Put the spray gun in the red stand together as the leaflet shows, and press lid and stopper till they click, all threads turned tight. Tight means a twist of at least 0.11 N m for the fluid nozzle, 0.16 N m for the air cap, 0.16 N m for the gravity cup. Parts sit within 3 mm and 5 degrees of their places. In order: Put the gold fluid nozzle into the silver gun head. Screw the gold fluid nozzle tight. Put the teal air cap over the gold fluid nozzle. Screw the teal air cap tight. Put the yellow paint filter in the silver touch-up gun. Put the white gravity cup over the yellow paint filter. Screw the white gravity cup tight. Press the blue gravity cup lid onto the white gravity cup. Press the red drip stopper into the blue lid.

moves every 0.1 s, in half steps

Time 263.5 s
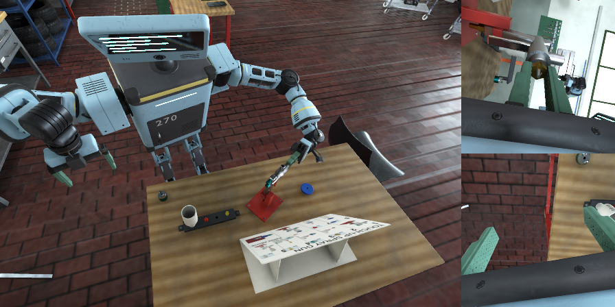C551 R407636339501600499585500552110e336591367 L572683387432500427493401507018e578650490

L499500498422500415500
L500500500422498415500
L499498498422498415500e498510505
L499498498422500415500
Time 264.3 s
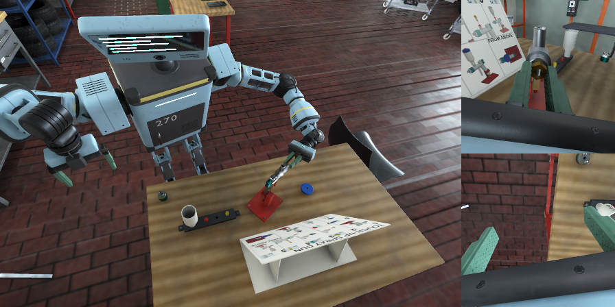C551 R407636339501600499585500552110e336591367 L572684387432500427430527566018e577656492

L500498500439500435500
L500498500468500469500
L500498500491500493500
hold
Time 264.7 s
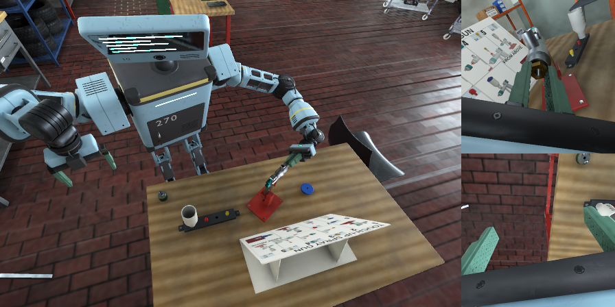C551 R407636339501600499585500552110e336591367 L572684387432500427444563553018e576658492

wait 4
L500496500
hold
hold
L500496500500500500512
hold
L498504501500500500500
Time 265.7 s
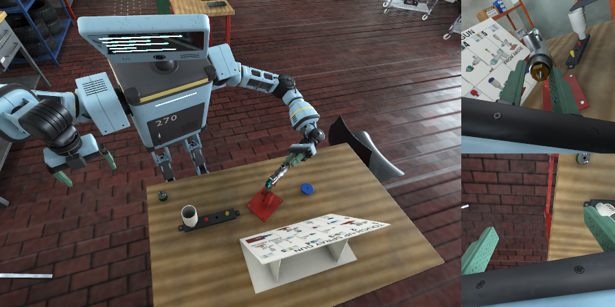C551 R407636339501600499585500552110e336591367 L572683387432500427444563553030e576658492

hold
L500502500517500517500
L500500500548500551500
L500500500568500574500e505484496
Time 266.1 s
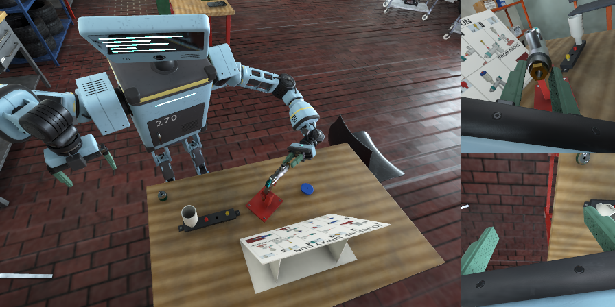C551 R407636339501600499585500552110e336591367 L572683387432500427434543562030e576657492

L500500500575500582500
L502500499575500582500
L500502500575502582500
L500500500575502582500e504486494
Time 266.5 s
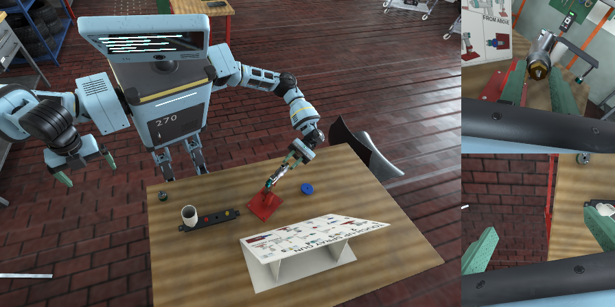C551 R407636339501600499585500552110e336591367 L572683387432500427430472566030e577654491

L500500500577500581500
L500498500577500581500
L500500500575500582500
L500500500575500582500e504484494
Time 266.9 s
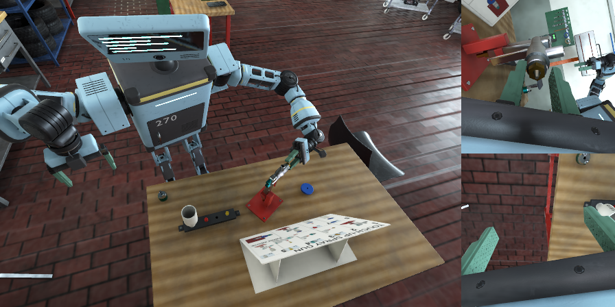C551 R407636339501600499585500552110e336591367 L572683387432500427475406523030e578652490

L500500500575500582500
L500500500575502580500
L501502502575502582500
L500500500575500582500
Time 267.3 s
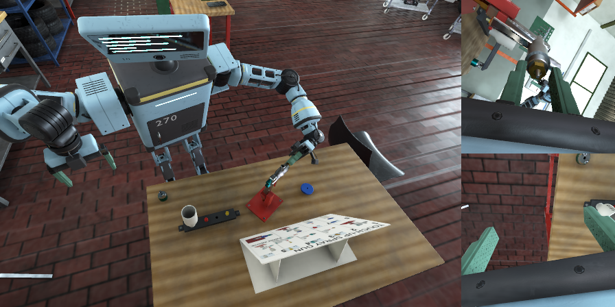C551 R407636339501600499585500552110e336591367 L572683387432500427534412468030e579649489

L500500500577500581500e504482494
L500500500577502581500
L500498500575502582500
L500500500575500582500
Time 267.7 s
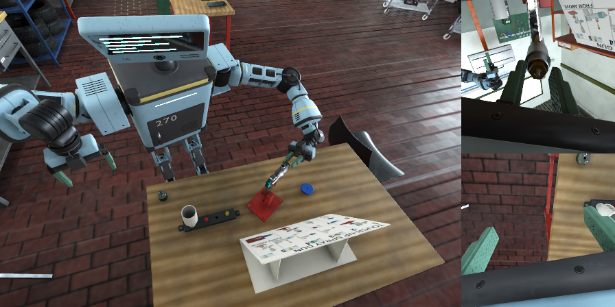C551 R407636339501600499585500552110e336591367 L572683387432500427571476434030e579646488

L500500500575500582500
L500500500558500562500
L500500500528502531500
hold
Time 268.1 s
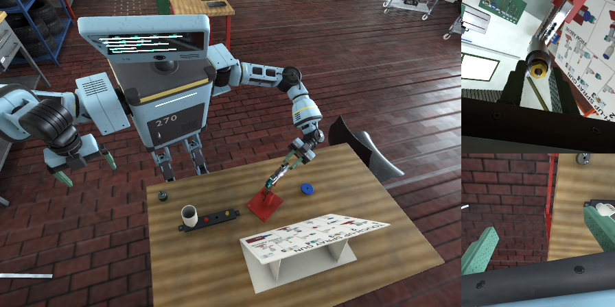C551 R407636339501600499585500552110e336591367 L572683387432500427568535436030e580645487

L500500500500500500500
hold
hold
L500500500500500500470
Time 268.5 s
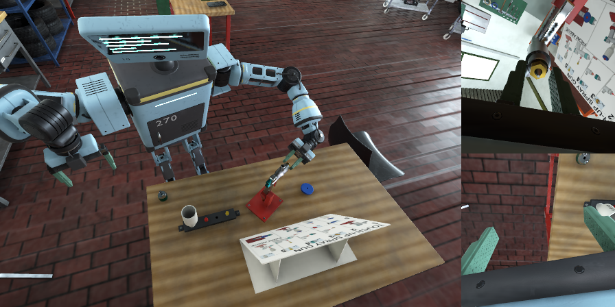C551 R407636339501600499585500552110e336591367 L572683387432500427568535436030e580645487

Le501492496
hold
hold
L500500500483500483500
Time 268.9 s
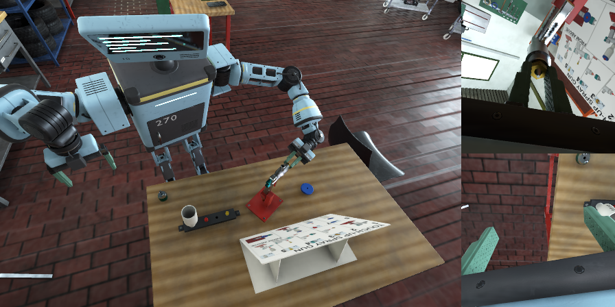C551 R407636339501600499585500552110e336591367 L572683387432500427568535436018e580644487

L500500500452500449500
L500500500432500426500
L500500500428500421500
L499500498425498420500
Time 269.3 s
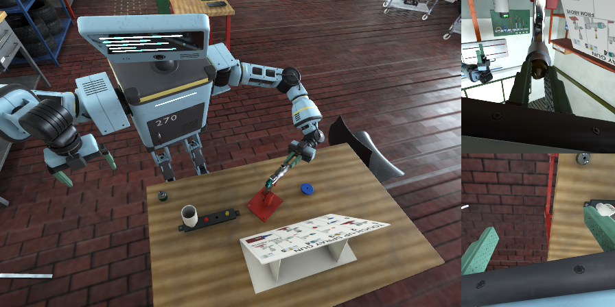C551 R407636339501600499585500552110e336591367 L572683387431500427570472434018e579647488

L499500498425498420500e499506504
L499500498425498420500
L499498498425498420500
L499498498425498418500
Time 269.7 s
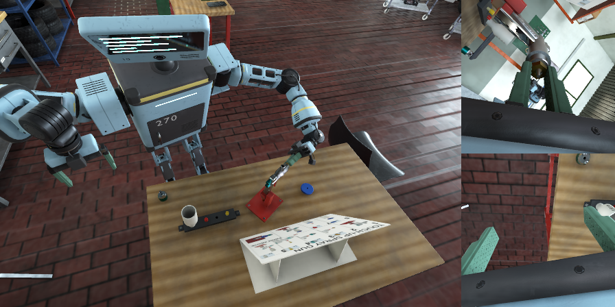C551 R407636339501600499585500552110e336591367 L572683387431500427533411469018e579649489

L501498497425498418500
L501498497425498420500
L501498497425498420500e499508503
L501498497425498420500
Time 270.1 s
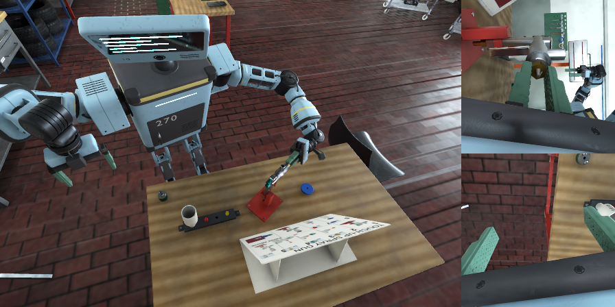C551 R407636339501600499585500552110e336591367 L571684387431500427474407524018e578652490

L501498497424498421500
L499496498424498421500
L499496498425498420500e497508503
L499496498425500418500
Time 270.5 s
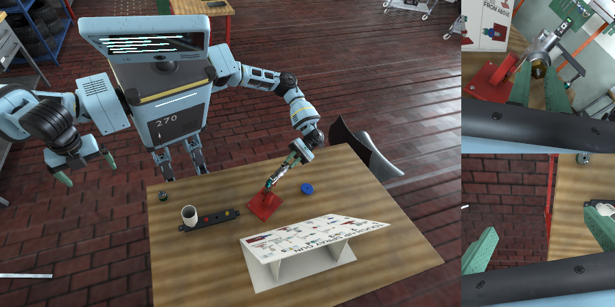C551 R407636339501600499585500552110e336591367 L572684387432500427432463563018e577654491

L499496498425500420500
L499496498431500429500
L499496498442500442500
L500496500457500456500e499502503
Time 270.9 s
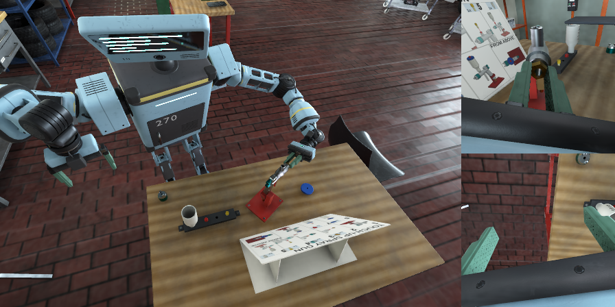C551 R407636339501600499585500552110e336591367 L572684387431501427432534565018e576657492

L500496500470498470500
L500496500481500481500
hold
hold
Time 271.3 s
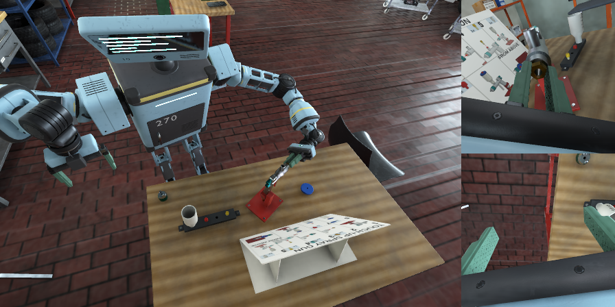C551 R407636339501600499585500552110e336591367 L572684387431501427439553558018e577657492

L500496500498498501537
hold
L498504501
hold
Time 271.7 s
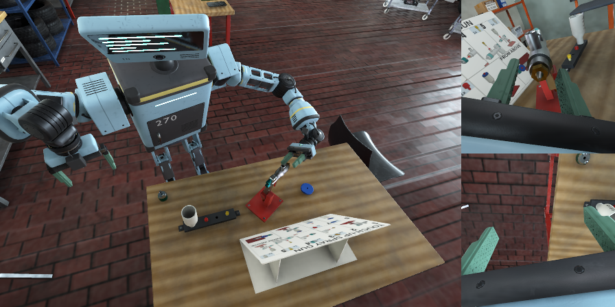C551 R407636339501600499585500552110e336591367 L572683387432500427438554557055e576657492

hold
hold
L501500504
L518500521
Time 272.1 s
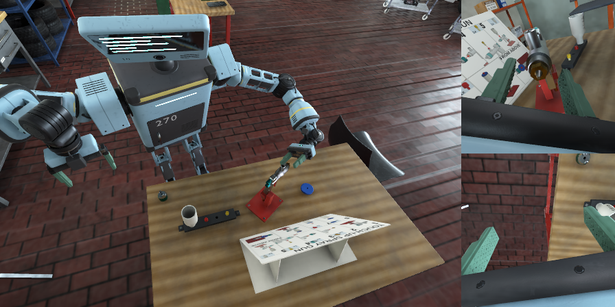C551 R407636339501600499585500552110e336591367 L572683387432500427438554557055e576657492

L537496538501500497500
L543468544509500490500
L534436541516502484500
L490430520519502481500
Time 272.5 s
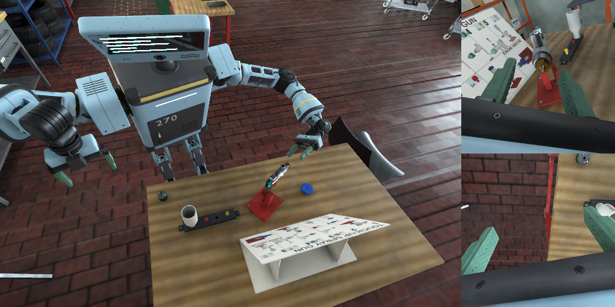C551 R407636339501600499585500552110e336591367 L580676396432509427442554561055e577650498

L441448495521500482500
L407484477521500482500
L395516471521500480500
L390536471521500480500
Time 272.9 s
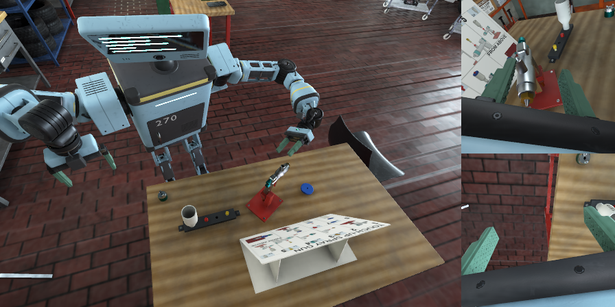C551 R407636339501600499585500552110e336591367 L562672392435530431450551570055e577644503

L390542471521500480500e506494481
L388544471521500480500
L390542471521500480500
L391544473521500482500
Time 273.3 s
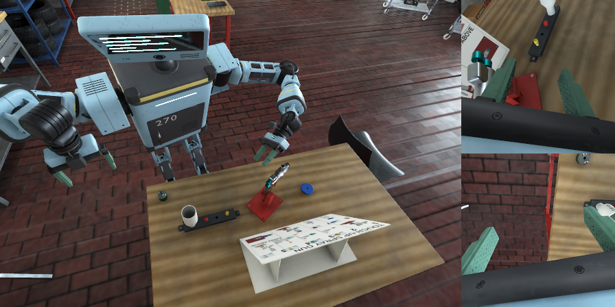C551 R407636339501600499585500552110e336591367 L538681386441550437457547577055e578644497

L391544473521500482500
L400542474521500480500
L407536475519498481500
L428528481514498486500e499498418
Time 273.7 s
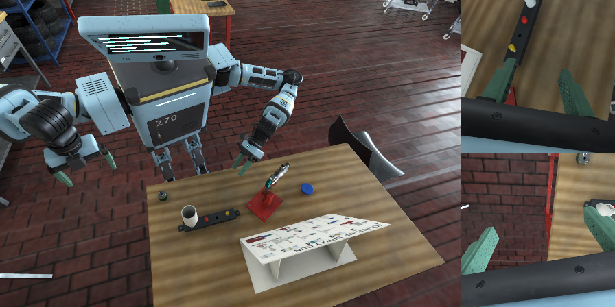C551 R407636339500600499585500552110e336591367 L516690380449566445463541584055e580645478

L449520486510498492500e495498438
L476510493
L493504498501500497500
hold
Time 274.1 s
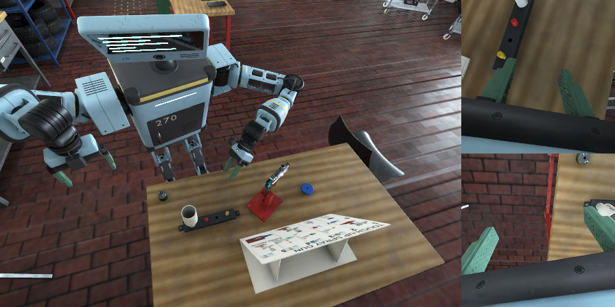C551 R407636339501600499585500552110e336591367 L509693378452571448464538585055e579644469

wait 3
L502500499
L502502499
hold
hold
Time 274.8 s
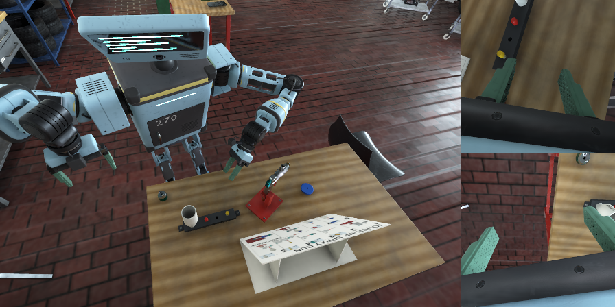C551 R407636339501600499585500552110e336591367 L509693378452571448464538585055e579645469

hold
B500500495
B500500483
B500500471
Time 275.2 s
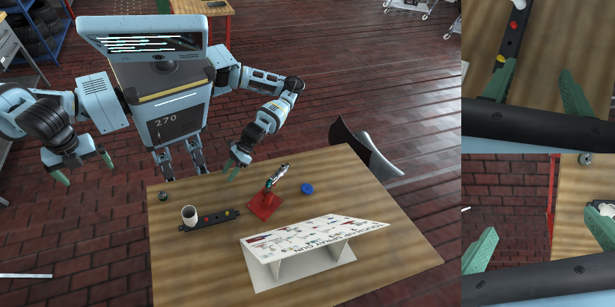C551 R405636340501600499586500551110e334591369 L507693377451571449466538586055e579645466

B500500470
B500500482
hold
hold
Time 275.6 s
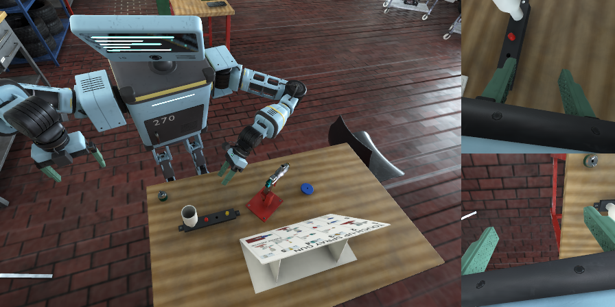C551 R398636342501600499589500546110e329591376 L503693373448571452471538588055e580645458

hold
hold
hold
R508498480500504500500 L476504498513490500500
R517494458500508500500 L447508495526478501500
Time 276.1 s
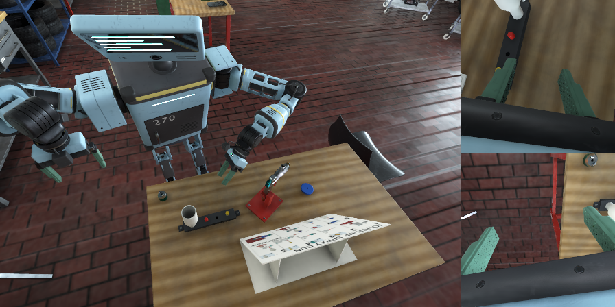C551 R399636341501600499589500545110e330590375 L501694373450573453469535588055e579645456

R525492438500512500500 L423510491537466502500e464524403
R529492426500514500500 L409510489544458499500e445526379
R530492424500514500500 L397512490550450497500e423514359
R529490426500514500500 L392510489549442495500e403502356
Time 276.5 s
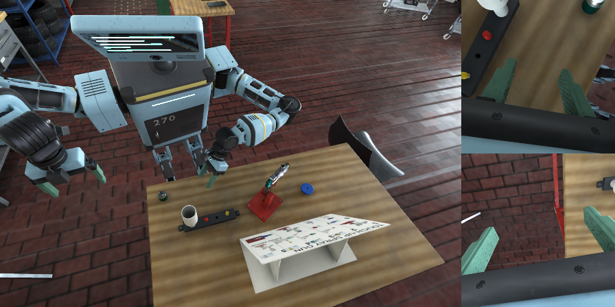C551 R405634326500600500593500536110e341583369 L482696371462586465442508581055e568649431

R524492441500512500500 L389512490547438494500e385498365
R519494457500508500500 L389512490544438491500
R509496478 L389510490542436485500
L389510492538434482500e348482411
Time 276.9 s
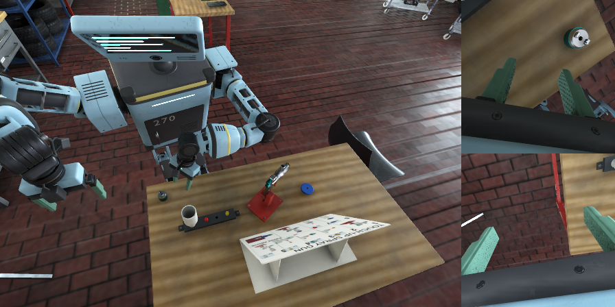C551 R409632316500600501595500530110e350581365 L458698368482597483411491545055e540648404

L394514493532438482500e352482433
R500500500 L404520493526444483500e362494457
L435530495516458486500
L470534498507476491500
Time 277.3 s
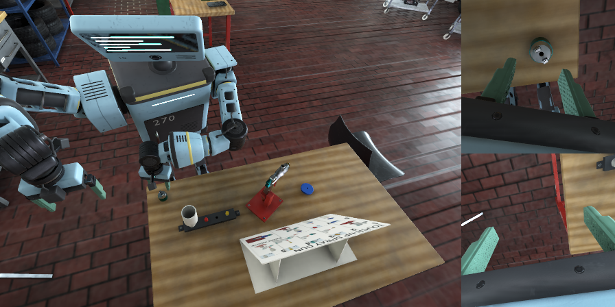C551 R409632316500600500595500530110e350581365 L438703367499600498400499505055e511646394

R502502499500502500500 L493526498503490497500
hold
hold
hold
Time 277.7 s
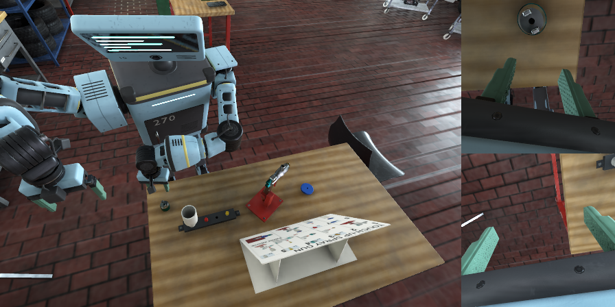C551 R409633316500600500596500529110e350581365 L437706367500600500400500500055e509648394

hold
L509500482
L517500462
R500500500 L522500448
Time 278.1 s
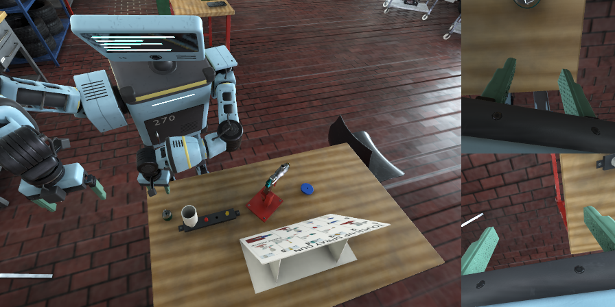C551 R409633316500600500596500529110e350581365 L438706364500600500400500501055e509648394

L523498443
L521498450
L515500463
L508500480
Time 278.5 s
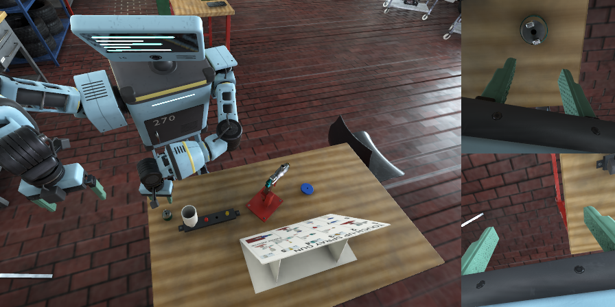C551 R409633316500600500596500529110e350581365 L443706352500600500400500501055e508647394

L502500495
hold
hold
L507500483500488500500
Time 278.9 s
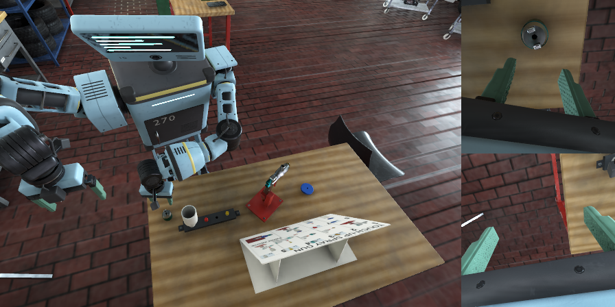C551 R409633316500600500596500529110e350581365 L443706352500600500400500501055e508647394

L514500468500478500500
R500500500 L515498465501476502500
L513498470501480502500
L509500482500488500500
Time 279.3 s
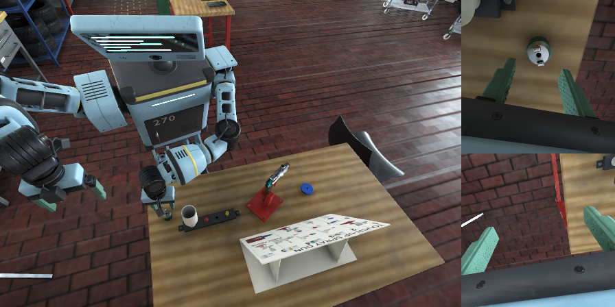C551 R409633316500600500596500529110e350581365 L446706346500600501401500486055e506646393

hold
hold
L500512500
L497526499
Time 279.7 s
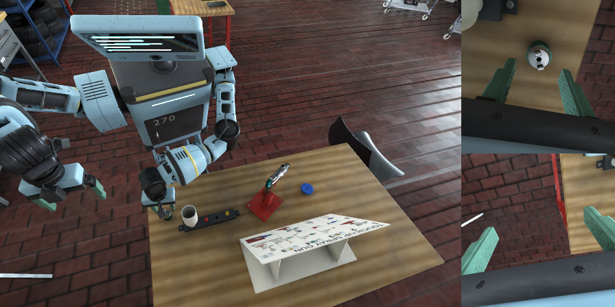C551 R409632316500600500596500529110e350581365 L447707344500600500401500483055e506647393

L498538501
L498542501
L500544500
L498544501
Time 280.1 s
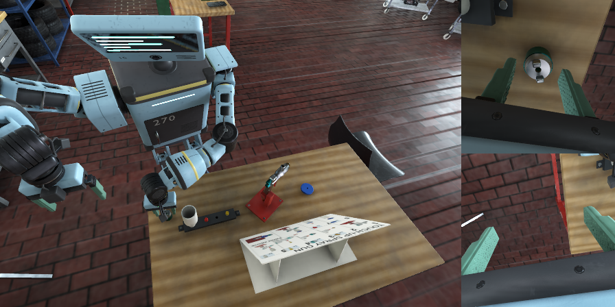C551 R409632316500600500596500529110e350581365 L446716344500600500401500483055e504651394

L500536500
L500526500498500501500
L500512500
L500504500
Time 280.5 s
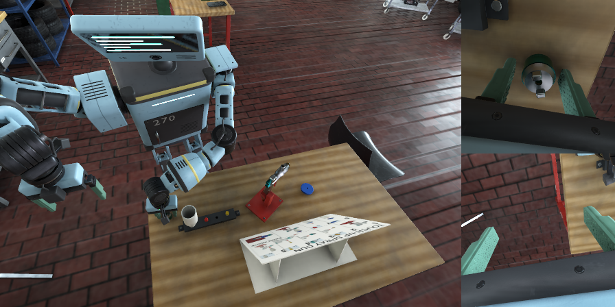C551 R409632316500600500596500529110e350581365 L446721344500600500401500483055e504654395

hold
hold
L500500500500500500460
L500500500500500500460
L500500500500500500460
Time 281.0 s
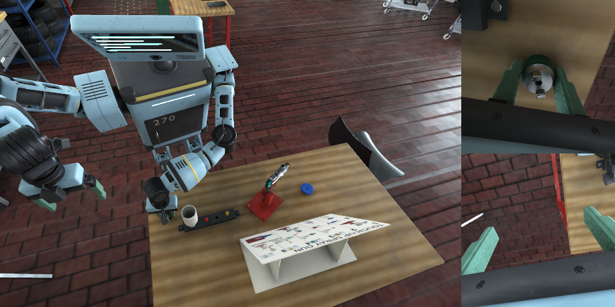C551 R409632316500600500596500529110e350581365 L446721344500600500401500483039e504654395

L500500500500500500460
L500496500500498500500
L498472501499492503500
L497440499496484506500
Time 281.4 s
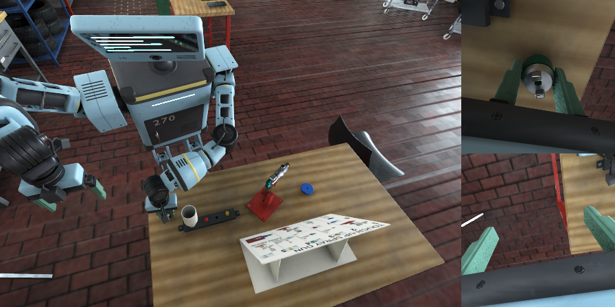C551 R409633316500600500596500529110e350581365 L446717344498600499402498479038e505653395

L499408498491470510500
L499388498489456517500
L497376497486448522500
L497376497489448523500
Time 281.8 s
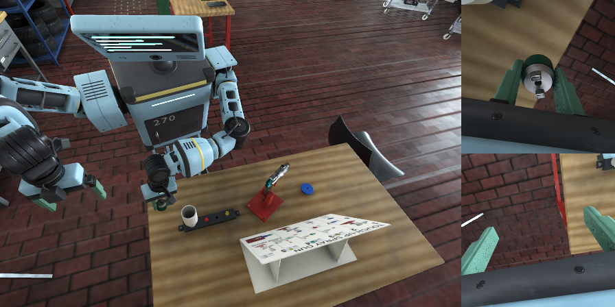C551 R409632316500600500596500529110e350581365 L445692344488598487416483449038e514644394

L504374501490448525500
L517378507493448528500
L545394518493448530500
L571412528496448531500
